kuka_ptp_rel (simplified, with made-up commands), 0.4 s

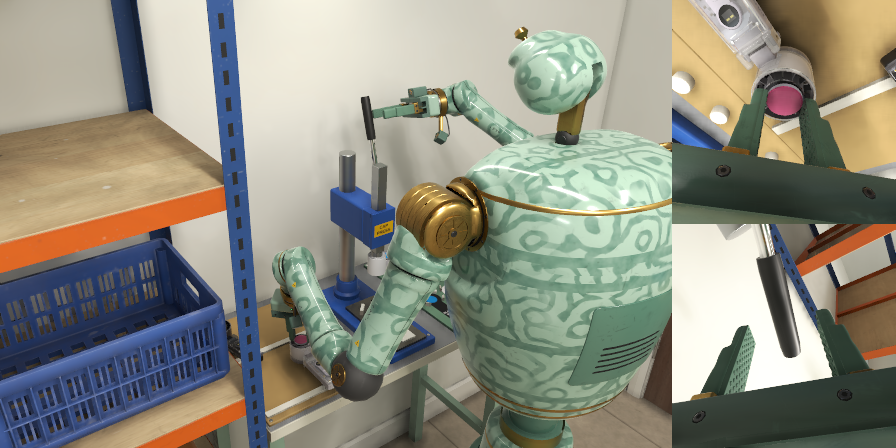R joints 69 12 -42 79 126 -63 -12, 542 82 485, 5 100 -7, -96 7 28, 55. L joints 1 23 9 109 74 -124 9, 372 363 48, 15 -10 -98, 57 82 1, 30. Torso joints 415. Base. Camera -699 732 930, 81 -35 -47, -39 -92 0

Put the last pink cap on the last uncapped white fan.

L: PTP_REL {A1 0.14, A2 0.00, A3 -0.10, A4 -0.39, A5 -0.24, A6 0.35, A7 -0.30}
L: GRIP(44.5)
